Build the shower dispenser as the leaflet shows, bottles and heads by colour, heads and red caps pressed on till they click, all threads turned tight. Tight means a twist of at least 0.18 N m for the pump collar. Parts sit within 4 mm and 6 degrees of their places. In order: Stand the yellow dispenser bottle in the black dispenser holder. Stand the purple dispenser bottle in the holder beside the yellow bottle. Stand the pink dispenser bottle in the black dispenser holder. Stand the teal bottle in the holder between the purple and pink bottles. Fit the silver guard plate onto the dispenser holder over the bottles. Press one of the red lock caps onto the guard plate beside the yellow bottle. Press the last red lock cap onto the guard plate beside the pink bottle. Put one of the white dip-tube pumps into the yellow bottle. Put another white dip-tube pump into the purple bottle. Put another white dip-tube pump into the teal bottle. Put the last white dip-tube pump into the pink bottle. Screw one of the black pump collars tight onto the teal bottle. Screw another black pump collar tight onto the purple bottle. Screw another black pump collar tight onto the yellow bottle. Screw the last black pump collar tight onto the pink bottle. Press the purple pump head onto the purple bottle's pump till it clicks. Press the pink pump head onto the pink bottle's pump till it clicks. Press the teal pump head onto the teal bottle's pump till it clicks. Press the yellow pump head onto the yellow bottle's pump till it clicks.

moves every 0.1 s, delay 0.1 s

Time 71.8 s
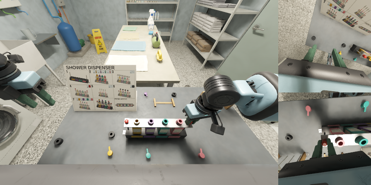C548 R557605297500600500402500482017e630546271 L410574299500600500599500516052e358537245 E500548

R501515500
hold
hold
hold
R500509500
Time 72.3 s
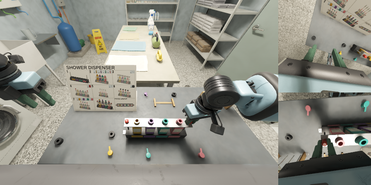C548 R558605298499600501402500481017e631546271 L410574299500600500599500516052e359537246 E500548

R500504500
R500500500
R500498500
R500497500
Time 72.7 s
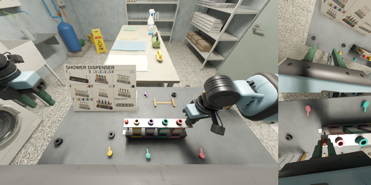C548 R557605297499600500402499481017e630546270 L410573299500600500599500516052e358537245 E500548

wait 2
R500497500500500499513
hold
R500497500
hold
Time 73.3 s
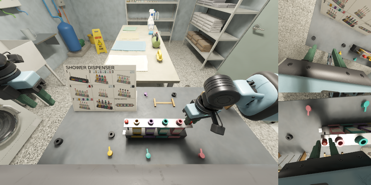C548 R557604297500600501402500481030e630546271 L410573299500600500599500516052e358537245 E500548

R500496500
R501487500
R507479506500504500500
R517475516500512500500
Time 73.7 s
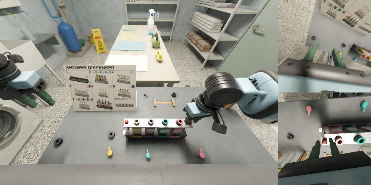C548 R557601297500600500402500481030e630544271 L410574299500600500599500516052e358537245 E500548

R527480526500520501503
R536489533500526501500e509494486
R541495538500529500500e507496489
R542496539500530500500e504498493
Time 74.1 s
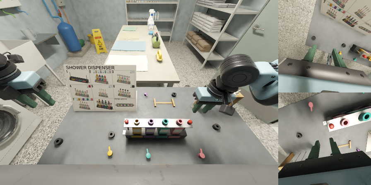C548 R569593308500600500400499509033e634541266 L410573299500600500599500516052e358537245 E500548

R542496540500530500500
R542497540500530500500
R541498538500529499503
R539497536500528499500
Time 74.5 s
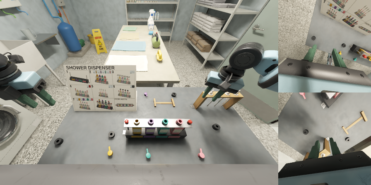C548 R587592326499600500415499553033e634541265 L410574299500600500599500516052e358537245 E500548

R534498532501525499500
R528498527501520499500
R520500520500514500500
R512504512500509500500
